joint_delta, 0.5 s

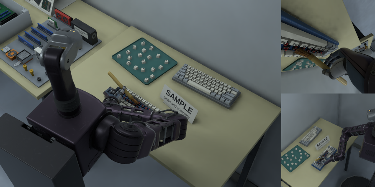R joints 53 12 -104 109 -18 -74 -38, 447 118 89, 100 0 0, 0 72 -69, 10, tips 12 28 104, 20 50 105, 5 51 104, -9 36 47, -18 35 43. Torso joints 691. Base. Camera -360 -508 1260, 54 36 -76, 53 -85 -2

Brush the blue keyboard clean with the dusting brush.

R453371572343511544437490t505521491i498489496m499488494r500500500l501499501 B500500500
